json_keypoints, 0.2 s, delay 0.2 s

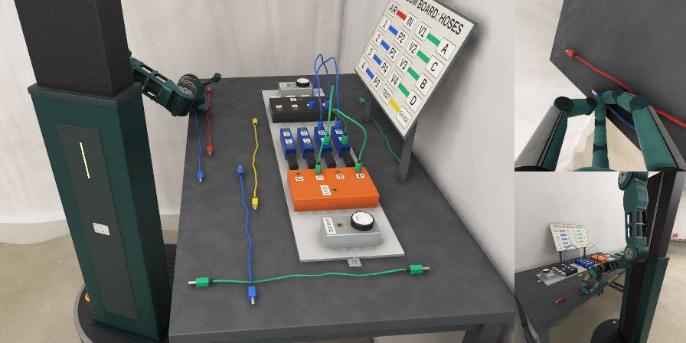R 286 -74 18, 69 19 -69, -67 -18 -72, 2, tips 0 -1 145, 11 6 151, -12 7 151. Base. Camera -945 -703 647, 79 27 -54, 32 -95 0
{"arm": {"points": [202.8, -97.4, 101.3, 293.2, -72.2, 25.8, 278.6, -76.1, 10.0], "thumb": [0.0, -1.4, 145.2], "index": [10.8, 6.3, 150.6], "middle": [-11.9, 6.9, 150.7]}, "base": [0.0, 0.0, 0.000]}

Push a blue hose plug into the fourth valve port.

{"arm": {"points": [210.8, -131.6, 147.2, 298.9, -101.6, 67.5, 260.6, -112.4, 36.9], "thumb": [0.0, 11.5, 137.1], "index": [-26.2, -13.7, 115.6], "middle": [26.1, -13.2, 115.7]}}
